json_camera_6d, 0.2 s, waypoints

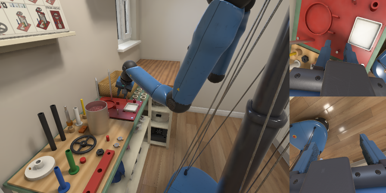R 354 -157 1195, -1 88 47, 53 -39 75, 94. L -142 -12 920, -30 60 74, 93 36 8, 31. Base. Camera 557, 1 -88 -47
{"right": {"position": [0.354, -0.157, 1.195], "rotation": [-0.848, -0.253, 0.466, 0.530, -0.391, 0.752], "gripper": 0.094}, "left": {"position": [-0.142, -0.012, 0.920], "rotation": [0.213, -0.712, 0.669, 0.931, 0.356, 0.083], "gripper": 0.031}, "base": [0.000, 0.000, 0.000]}

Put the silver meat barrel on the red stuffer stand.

{"right": {"position": [0.354, -0.157, 1.196], "rotation": [-0.848, -0.253, 0.466, 0.530, -0.392, 0.752], "gripper": 0.094}, "left": {"position": [-0.168, -0.024, 0.885], "rotation": [-0.010, -0.809, 0.588, 0.925, 0.216, 0.312], "gripper": 0.024}, "base": [0.000, 0.000, 0.000]}
